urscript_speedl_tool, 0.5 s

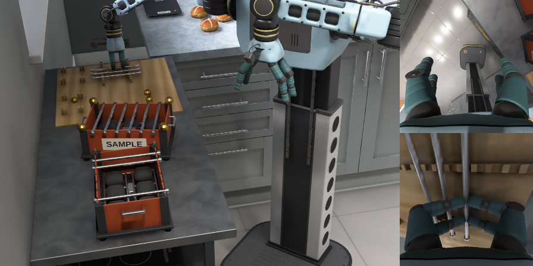R -344 950 2055, 4 98 -21, -19 21 96, 1, tips 19 -8 107, 19 8 108, -19 8 108, -19 -8 107. L 135 664 1309, 0 100 0, -83 0 56, 112, tips 19 66 131, 19 -66 131, -19 -66 131, -19 66 131. Base. Camera 960, -2 51 86, 100 4 0

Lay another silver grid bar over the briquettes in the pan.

speedl(in_tool([-0.001, -0.015, -0.065, 0.00, 0.00, 0.00]), a=5) # right
rq_move(255) # right
set_thumb([0.000, 0.000, 0.000]) # right
set_index([0.000, 0.001, 0.003]) # right
set_middle([0.000, 0.002, 0.002]) # right
set_ring([0.000, -0.001, 0.002]) # right
speedl(in_tool([0.000, 0.000, 0.000, 0.00, 0.00, 0.00]), a=5) # left
rq_move(0) # left
set_thumb([0.000, 0.000, 0.000]) # left
set_index([0.000, 0.000, 0.000]) # left
set_middle([0.000, 0.000, 0.000]) # left
set_ring([0.000, 0.000, 0.000]) # left
set_base([0.000, 0.000, 0.000])
